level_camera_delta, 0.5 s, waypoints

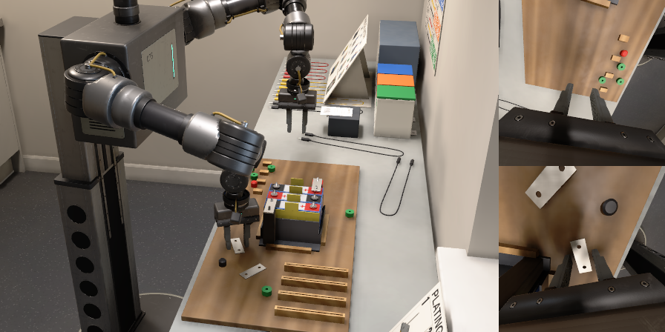R -39 982 1384, 0 100 0, -97 0 -23, 38. L 139 824 1762, 0 100 0, -98 0 18, 33. Base. Camera 1009, 0 48 88, 100 1 0

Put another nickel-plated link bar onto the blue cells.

R500493500501500500462 L500500500 B500500500
